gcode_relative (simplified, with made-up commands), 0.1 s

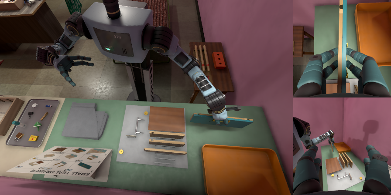R 328 -68 495, 12 99 -7, 99 -12 3, 112, tips 19 -66 131, 19 66 131, -19 66 131, -19 -66 131. L 232 643 231, -9 49 -87, 98 20 1, 11, tips 19 14 130, 19 -13 131, -19 -13 131, -19 14 131. Base. Camera 584 373 947, -43 -21 -88, -34 94 -6

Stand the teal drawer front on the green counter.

T2 G91 G1 X-3.1 Y1.8 Z-18.9 A-0.2 B-0.1 C1.6 S0.0
